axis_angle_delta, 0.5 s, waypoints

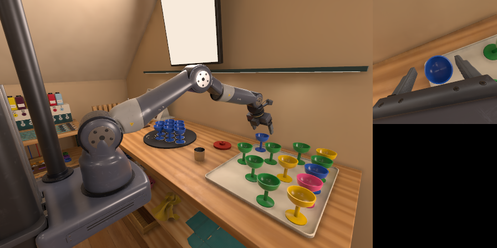R 829 -165 128, 57 -6 -82, -9 -100 0, 87. Base. Camera -67 -523 445, 64 70 -30, 73 -68 -2

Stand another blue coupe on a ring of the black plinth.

position: 0.1 -0.3 -3.3; gripper: 8.4
base: 0.0 0.0 0.0
